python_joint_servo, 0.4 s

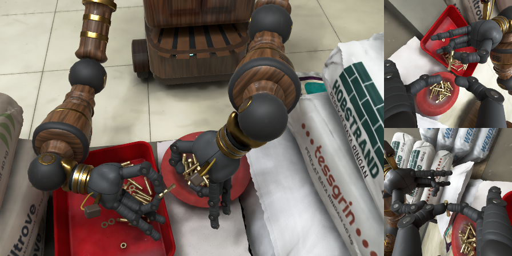R joints 41 14 63 92 -84 79, 717 -146 319, 26 96 -13, 41 -23 -88, 1, tips 0 -12 129, 23 86 142, 0 7 131, -23 78 145. L joints 75 -19 31 28 -101 70, 703 -99 349, -10 -52 -85, -69 -58 44, 22, tips 0 21 129, 23 -101 131, 0 -19 131, -23 -101 131. Torso joints 21. Camera 1101 -125 992, -63 6 -77, 11 99 -1
right.servo_j([0.714, 0.249, 1.106, 1.604, -1.460, 1.377])
right.gripper.move(0.001)
right.move_thumb(0.000, -0.012, 0.129)
right.move_index(0.023, 0.086, 0.142)
right.move_middle(0.000, 0.007, 0.131)
right.move_ring(-0.023, 0.078, 0.145)
left.servo_j([1.308, -0.326, 0.549, 0.487, -1.771, 1.216])
left.gripper.move(0.022)
left.move_thumb(0.000, 0.021, 0.129)
left.move_index(0.023, -0.101, 0.131)
left.move_middle(0.000, -0.019, 0.131)
left.move_ring(-0.023, -0.101, 0.131)
torso.move(0.021)

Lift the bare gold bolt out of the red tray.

right.servo_j([0.730, 0.215, 1.121, 1.650, -1.421, 1.550])
right.gripper.move(0.000)
right.move_thumb(0.000, -0.009, 0.127)
right.move_index(0.023, 0.089, 0.139)
right.move_middle(0.000, 0.001, 0.128)
left.servo_j([1.309, -0.326, 0.547, 0.487, -1.771, 1.216])
left.move_index(0.023, -0.104, 0.128)
left.move_ring(-0.023, -0.104, 0.128)
